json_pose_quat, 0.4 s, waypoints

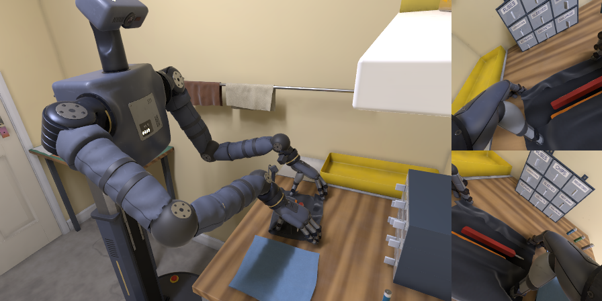R 571 19 150, 2 12 -99, 100 -6 1, 96, tips 15 -12 123, 21 101 126, 4 108 125, -13 105 121, -28 103 103. L 591 220 150, 2 -12 -99, -100 -2 -1, 96, tips 16 10 124, 21 -104 125, 4 -105 125, -13 -104 122, -28 -103 103. Base. Camera 608 -654 768, -32 84 -44, 95 31 -8
{"right": {"position": [0.571, 0.019, 0.150], "rotation": [0.038, -0.726, -0.685, -0.049], "gripper": 0.096, "thumb": [0.015, -0.012, 0.123], "index": [0.021, 0.101, 0.126], "middle": [0.004, 0.108, 0.125], "ring": [-0.013, 0.105, 0.121], "little": [-0.028, 0.103, 0.103]}, "left": {"position": [0.591, 0.220, 0.150], "rotation": [0.039, 0.712, -0.699, 0.049], "gripper": 0.096, "thumb": [0.016, 0.010, 0.124], "index": [0.021, -0.104, 0.125], "middle": [0.004, -0.105, 0.125], "ring": [-0.013, -0.104, 0.122], "little": [-0.028, -0.103, 0.103]}, "base": [0.000, 0.000, 0.000]}

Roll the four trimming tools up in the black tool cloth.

{"right": {"position": [0.574, 0.018, 0.150], "rotation": [0.038, -0.730, -0.681, -0.048], "index": [0.021, 0.105, 0.124], "middle": [0.003, 0.109, 0.125], "ring": [-0.013, 0.107, 0.121], "little": [-0.028, 0.105, 0.102]}, "left": {"position": [0.593, 0.221, 0.150], "rotation": [0.039, 0.719, -0.693, 0.049], "thumb": [0.015, 0.012, 0.123], "index": [0.021, -0.105, 0.124], "middle": [0.004, -0.106, 0.125], "ring": [-0.013, -0.106, 0.122], "little": [-0.028, -0.104, 0.102]}}
